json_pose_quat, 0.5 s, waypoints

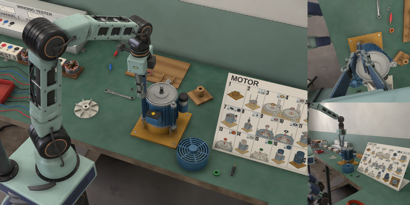R 399 -112 209, 0 0 -100, 98 21 0, 16. Camera -557 -752 1358, 58 36 -73, 51 -86 -2
{"arm": {"position": [0.399, -0.112, 0.209], "rotation": [0.002, -0.630, -0.776, 0.001], "gripper": 0.016}}

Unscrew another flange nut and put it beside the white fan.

{"arm": {"position": [0.400, -0.112, 0.208], "rotation": [0.002, -0.915, -0.403, 0.000]}}
